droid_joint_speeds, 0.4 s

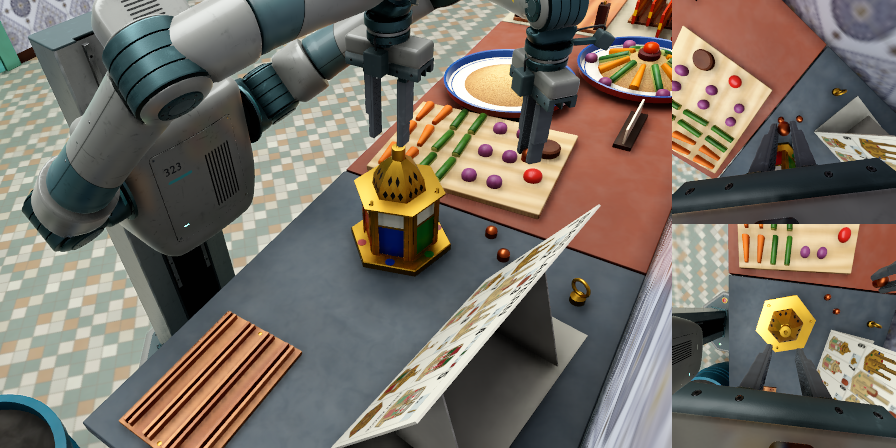R joints 137 -8 -98 74 -41 91 -16, 446 180 268, 0 -1 -100, 100 9 0, 42. L joints 133 45 -118 85 -62 96 89, 616 358 197, 0 0 -100, 82 -58 0, 22. Torso joints 488. Base. Camera 939 -449 794, -53 52 -67, 75 66 -8

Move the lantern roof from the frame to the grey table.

[-0.03, -0.09, 0.00, -0.05, -0.03, -0.03, -0.01, 0.67, 0.00, 0.00, 0.00, 0.00, 0.00, 0.00, 0.00, 0.88, 0.000, 0.000, 0.000, 0.000]
